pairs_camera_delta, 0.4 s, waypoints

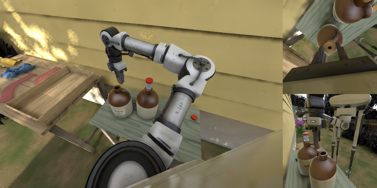R -128 -92 566, 1 66 75, 66 56 -50, 41. Camera 687, 0 -66 -75

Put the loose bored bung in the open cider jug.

position x=-24 y=+11 z=-12 rotation rx=+0.1 ry=-1.0 rz=-0.6 grip=-4
